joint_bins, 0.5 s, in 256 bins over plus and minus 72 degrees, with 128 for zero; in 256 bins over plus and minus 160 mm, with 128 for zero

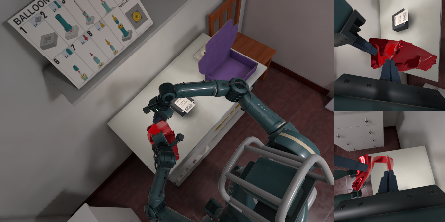R joints 97 13 -73 68 96 -81 -36, 565 34 355, 17 45 -88, 98 0 19, 2. L joints 59 19 -34 121 41 -106 125, 499 72 346, 67 -31 -67, -62 25 -74, 2. Torso joints 377. Base. Camera 128 152 1247, 43 -19 -88, -70 -68 -20

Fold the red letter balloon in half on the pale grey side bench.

128 135 128 140 125 131 132 0 141 147 122 124 171 138 104 0 129 128 128 128
